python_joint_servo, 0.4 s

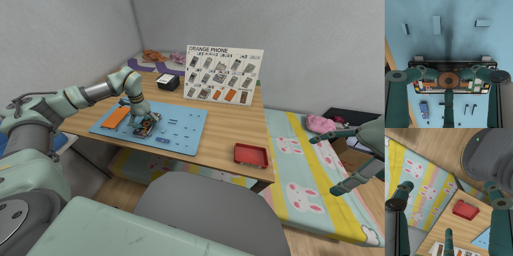R joints 113 67 -86 130 -113 130 109, 334 -307 197, 0 0 -100, 0 100 0, 142, tips 0 -82 147, 71 41 147, -71 41 147. L joints 76 61 -76 102 -135 115 33, 473 363 25, 0 1 -100, 86 51 0, 45, tips 0 31 133, 27 -16 133, -25 -15 132. Torso joints 247. Base. Camera 100 20 501, 64 17 -75, 26 -97 0
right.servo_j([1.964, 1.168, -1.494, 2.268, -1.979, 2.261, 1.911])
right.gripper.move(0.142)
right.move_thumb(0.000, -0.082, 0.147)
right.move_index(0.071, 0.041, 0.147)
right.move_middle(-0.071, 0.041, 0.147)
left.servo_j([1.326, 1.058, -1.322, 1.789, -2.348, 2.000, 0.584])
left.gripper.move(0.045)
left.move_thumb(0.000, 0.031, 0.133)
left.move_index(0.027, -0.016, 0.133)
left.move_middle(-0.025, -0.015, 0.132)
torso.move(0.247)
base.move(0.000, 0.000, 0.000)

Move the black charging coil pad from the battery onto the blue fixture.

right.servo_j([1.965, 1.169, -1.494, 2.269, -1.978, 2.262, 1.911])
left.servo_j([1.351, 1.047, -1.325, 1.780, -2.346, 2.023, 0.574])
left.gripper.move(0.030)
left.move_thumb(0.000, 0.028, 0.131)
left.move_index(0.022, -0.013, 0.131)
left.move_middle(-0.022, -0.012, 0.130)
